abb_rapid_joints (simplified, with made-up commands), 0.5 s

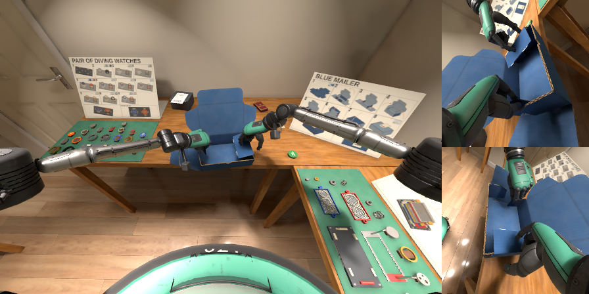R joints 66 43 -80 82 93 -51 -38, 520 -128 961, -1 -5 -100, 38 92 -5, 41, tips 15 9 125, 15 86 125, 7 43 74, -10 40 66, -22 39 60. L joints 64 44 -92 93 46 -20 -1, 535 80 929, 42 0 -91, -41 89 -19, 0, tips 15 -41 124, 17 -53 124, 6 -45 63, -10 -43 56, -22 -42 51. Torso joints 393. Base. Head 0 48. Camera 82 1 1449, 66 0 -75, 0 -100 0
T_ROB_R: MoveAbsJ [66.0,43.1,-80.1,81.7,93.4,-51.1,-37.7], v10, fine, tool0;
T_ROB_R: g_MoveTo 40.8;
T_ROB_R: Set_thumb [14.7,9.1,124.7];
T_ROB_R: Set_index [14.7,86.3,125.0];
T_ROB_R: Set_middle [6.5,43.5,74.2];
T_ROB_R: Set_ring [-9.8,40.1,66.1];
T_ROB_R: Set_little [-21.7,39.3,59.7];
T_ROB_L: MoveAbsJ [63.6,44.5,-92.1,92.9,45.8,-20.2,-0.8], v10, fine, tool0;
T_ROB_L: g_MoveTo 0.0;
T_ROB_L: Set_thumb [15.2,-41.4,123.8];
T_ROB_L: Set_index [16.6,-52.9,124.5];
T_ROB_L: Set_middle [6.4,-44.9,63.1];
T_ROB_L: Set_ring [-10.1,-43.0,55.8];
T_ROB_L: Set_little [-22.0,-41.7,50.5];
Set_torso [392.7];
Set_base [0.0,0.0,0.0];
Set_head [0.1,48.0];

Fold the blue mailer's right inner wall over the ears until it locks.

T_ROB_R: MoveAbsJ [67.1,46.7,-84.4,91.5,75.9,-47.7,-4.7], v80, fine, tool0;
T_ROB_R: g_MoveTo 56.4;
T_ROB_R: Set_thumb [14.8,-0.5,124.8];
T_ROB_R: Set_index [14.4,99.2,125.0];
T_ROB_R: Set_middle [6.6,43.4,74.0];
T_ROB_R: Set_ring [-9.8,40.2,65.8];
T_ROB_R: Set_little [-21.3,39.3,59.3];
T_ROB_L: MoveAbsJ [63.8,44.2,-92.4,92.6,46.4,-19.9,-1.0], v10, fine, tool0;
T_ROB_L: Set_thumb [21.3,-65.3,112.9];
T_ROB_L: Set_index [23.3,-23.2,106.0];
T_ROB_L: Set_middle [6.3,-44.9,63.0];
T_ROB_L: Set_ring [-10.2,-43.2,55.7];
T_ROB_L: Set_little [-21.6,-41.8,50.5];
